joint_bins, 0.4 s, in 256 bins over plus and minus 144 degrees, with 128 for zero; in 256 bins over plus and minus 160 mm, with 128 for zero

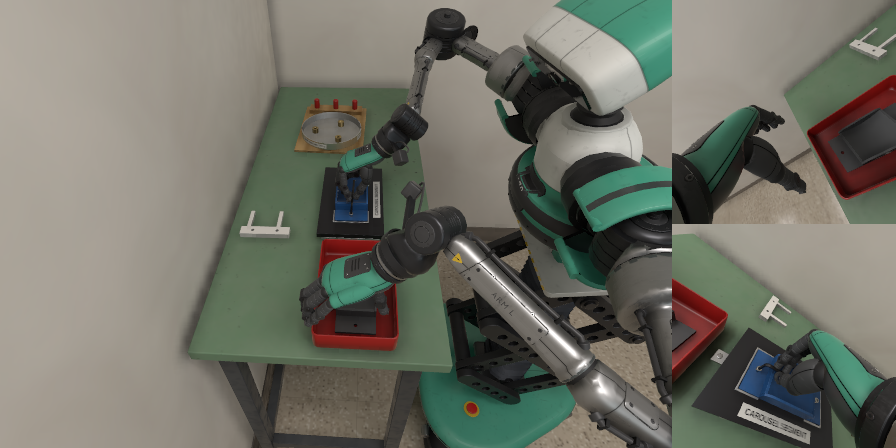R joints 117 51 -111 131 52 -71 92, 469 -99 73, 7 5 -100, 100 -1 7, 0, tips 15 39 124, 23 54 126, 5 54 125, -10 43 56, -22 42 51. L joints 93 83 -67 129 73 -78 46, 463 279 169, 0 1 -100, -100 1 0, 96, tips 15 10 124, 21 -102 125, 4 -104 125, -12 -104 121, -28 -102 104. Torso joints 211. Base. Camera 448 622 695, 6 -70 -71, -100 -7 -2

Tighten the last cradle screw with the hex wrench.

127 111 130 120 142 104 162 0 128 128 128 128 128 128 128 128 128 128 128 128 128 128 128 128 128 128 128 128 128 128 255 128 128 128 128 128 128 128 128 128 128 128 128 128 128 128 127 128 128 128
